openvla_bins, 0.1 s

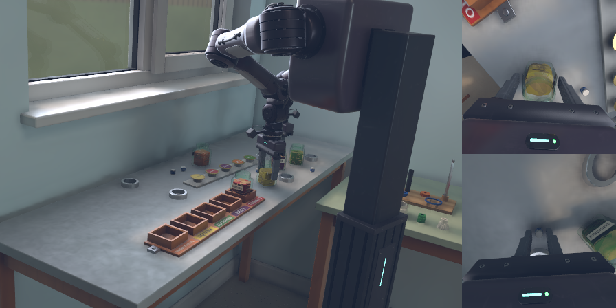R 182 -15 2082, -10 95 29, 68 28 -67, 27. L 124 62 1742, -9 95 29, -47 -30 83, 74. Base. Camera 1421, 9 -95 -29

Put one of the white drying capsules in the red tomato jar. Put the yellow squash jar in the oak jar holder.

128 128 128 128 128 128 34 128 128 128 128 128 128 107 128 128 128
